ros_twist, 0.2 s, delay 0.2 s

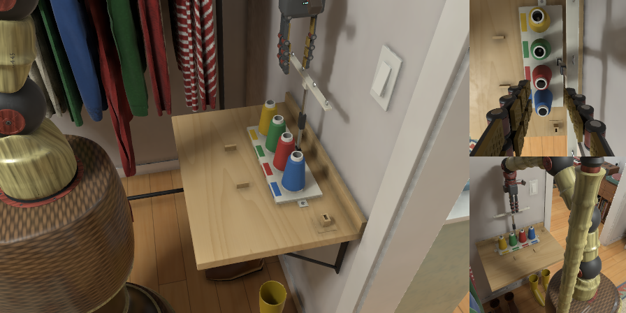R 671 23 325, 1 1 -100, 99 -15 1, 42. Base. Camera 221 -722 786, 27 69 -67, 93 -37 0

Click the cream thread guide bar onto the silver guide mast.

twist: {linear: {x: -0.148, y: 0.023, z: 0.006}, angular: {x: 0.00, y: 0.00, z: 0.00}}
gripper: {position: 0.042}
cmd_vel: {linear: {x: 0.000, y: 0.000}, angular: {z: 0.00}}
